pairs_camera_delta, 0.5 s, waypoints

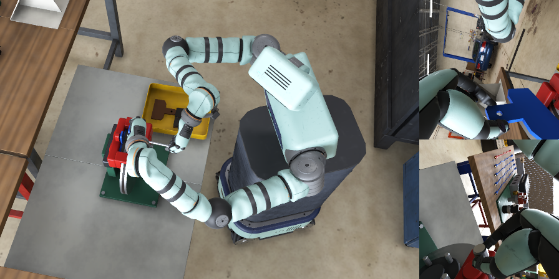R -119 19 1457, -56 29 78, -17 88 -45, 4, tips 13 28 104, 13 53 105, 5 37 56. L -234 -31 1373, -50 1 87, -19 97 -12, 11, tips 14 -22 105, 14 -55 105, 5 -38 53. Base. Camera 1628, 7 -43 -90

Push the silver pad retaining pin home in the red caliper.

R: position x=+2 y=+0 z=+0 grip=-4 thumb thumb_x=+2 thumb_y=+16 thumb_z=-6 index index_x=+2 index_y=-16 index_z=-6 middle middle_x=+0 middle_y=+0 middle_z=-2 | L: position x=+0 y=+1 z=+2 rotation rx=-0.2 ry=+0.0 rz=+0.2 grip=-11 thumb thumb_x=+1 thumb_y=-20 thumb_z=-6 index index_x=+2 index_y=+19 index_z=-7 middle middle_x=+0 middle_y=+0 middle_z=+0 | base forward=+0 left=+0 turn_left=+0.0
